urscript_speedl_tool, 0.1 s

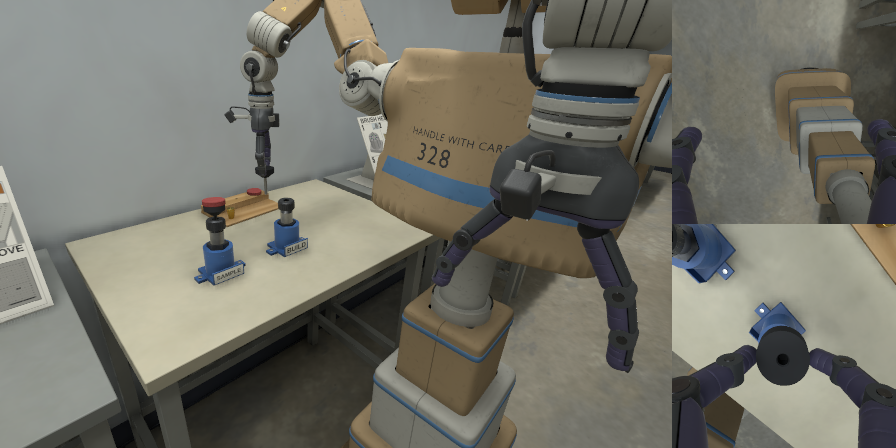R -171 280 906, 1 100 0, 0 0 100, 38, tips 0 -28 147, 0 26 146. L 168 197 257, 1 100 0, -72 1 69, 126, tips 0 75 146, 0 -74 147. Base. Camera 506, 2 43 90, 100 -4 0

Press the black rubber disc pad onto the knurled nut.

speedl(in_tool([-0.025, -0.009, -0.013, 0.00, 0.00, 0.00]), a=5) # right
rq_move(208) # right
set_thumb([0.000, 0.000, 0.000]) # right
set_index([0.000, 0.000, 0.000]) # right
speedl(in_tool([-0.013, -0.026, 0.001, -0.04, 0.03, 0.00]), a=5) # left
rq_move(0) # left
set_thumb([0.000, 0.000, 0.000]) # left
set_index([0.000, 0.000, 0.000]) # left
set_base([-0.100, 0.133, 0.01])
